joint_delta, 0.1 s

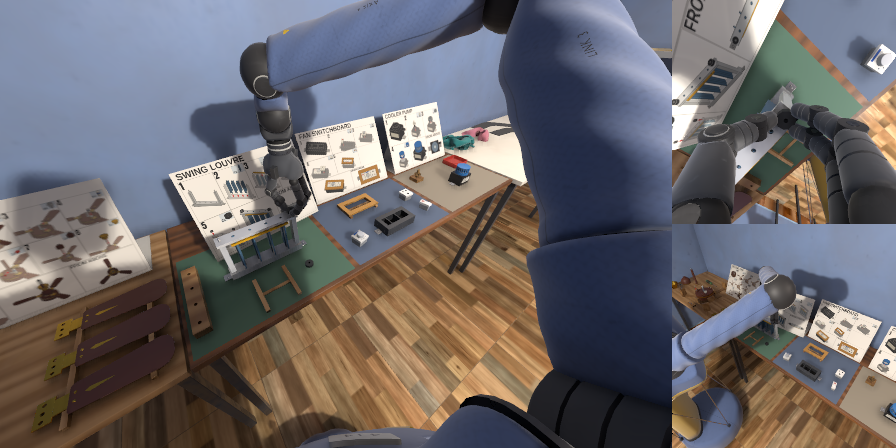R joints 122 20 -114 107 -70 25 -62, 706 -8 174, 0 0 -100, -54 -84 0, 15, tips 0 -20 176, 15 18 177, -15 17 177. Torso joints 566. Base. Camera 138 -23 589, 73 -17 -66, -23 -97 0

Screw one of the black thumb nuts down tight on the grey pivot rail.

R487504517494476495745485t500509497i500494498m500494498 B500500500
